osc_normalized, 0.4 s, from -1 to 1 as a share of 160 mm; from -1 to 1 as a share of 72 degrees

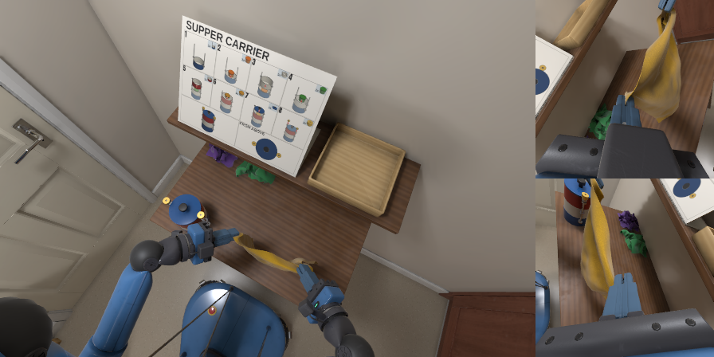R 390 -124 302, 52 64 -57, 79 -11 60, 2. L 384 92 302, 67 -58 -46, -69 -26 -68, 2. Base. Camera 293 -51 1037, 36 17 -92, 47 -88 2

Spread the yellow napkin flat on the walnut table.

[-0.046, 0.002, -0.002, 0.050, 0.084, 0.026, 1.00, -0.023, 0.001, -0.005, -0.006, 0.020, -0.011, 1.00, 0.000, 0.000, 0.000]
